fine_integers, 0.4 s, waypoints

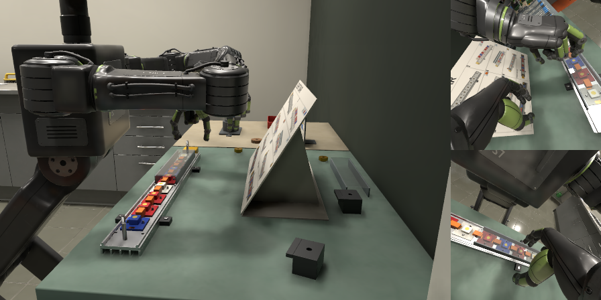R 280 94 124, 0 -1 -100, -94 34 -1, 71, tips 15 4 124, 24 90 126, 7 90 125, -10 40 66, -21 39 59. L 397 198 133, 0 2 -100, -17 99 2, 26, tips 15 -27 124, 24 -67 126, 6 -68 125, -10 -40 66, -22 -39 60. Base. Camera 336 -910 368, 4 96 -28, 100 -4 0
28006,9362,12376,-18040,25712,-117,7069,1509,408,12408,2416,8973,12556,688,8982,12536,-984,4013,6583,-2141,3930,5937,39738,19832,13287,2663,-31272,-306,2575,1456,-2657,12426,2430,-6704,12585,643,-6761,12537,-958,-3994,6581,-2153,-3891,5973,0,0,0

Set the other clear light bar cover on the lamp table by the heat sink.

27908,9280,12408,-18011,25716,-108,7058,1516,349,12412,2425,8991,12545,683,9059,12534,-991,4028,6568,-2104,3924,5943,39688,19766,13264,2606,-31261,-272,2720,1469,-2640,12429,2452,-6784,12595,646,-6750,12557,-961,-4081,6567,-2135,-3887,5973,2457,2470,-1551
